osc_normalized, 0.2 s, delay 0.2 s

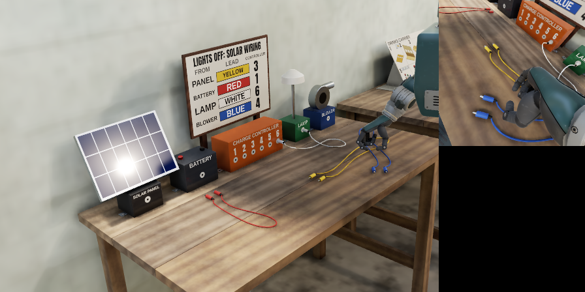R 312 -265 56, -11 32 -94, 96 29 -2, 13, tips 17 28 106, 17 67 108, 6 44 74, -10 41 66, -22 39 60. Base. Camera -142 1358 770, 53 -76 -37, -84 -54 -8

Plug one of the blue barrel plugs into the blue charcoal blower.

[-0.049, -0.003, -0.010, 0.000, -0.006, 0.029, 0.74, 0.000, 0.000, 0.000, 0.000, 0.000, 0.000, 0.000, 0.000, 0.000, 0.000, 0.000, 0.000, 0.000, 0.000, 0.000, 0.000, 0.000, 0.000]
